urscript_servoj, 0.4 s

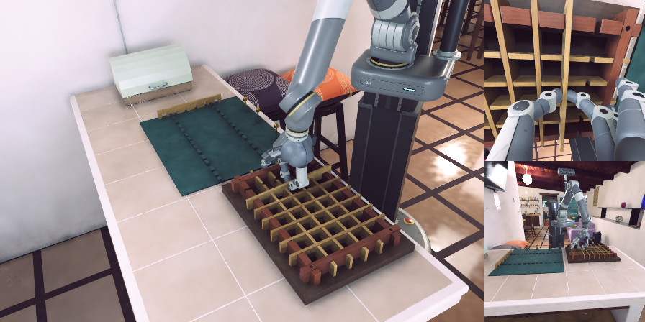R joints 11 40 1 107 -25 43 112, 557 -130 74, -8 -12 -99, -53 -83 14, 1, tips 0 -14 175, 30 101 174, 0 11 178, -30 94 176. Torso joints 863. Base. Camera 1379 244 794, -68 -45 -58, -51 86 -6
servoj([0.1944, 0.6980, 0.0138, 1.8647, -0.4329, 0.7494, 1.9573])
rq_move(253)
set_thumb([0.000, -0.014, 0.175])
set_index([0.030, 0.101, 0.174])
set_middle([0.000, 0.011, 0.178])
set_ring([-0.030, 0.094, 0.176])
set_torso([0.863])
set_base([0.000, 0.000, 0.0000])

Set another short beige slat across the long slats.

servoj([0.1901, 0.7249, 0.0092, 1.8595, -0.4281, 0.7275, 1.9673])
rq_move(255)
set_thumb([0.000, 0.004, 0.167])
set_middle([0.000, -0.016, 0.163])
set_base([0.000, 0.000, -0.0003])
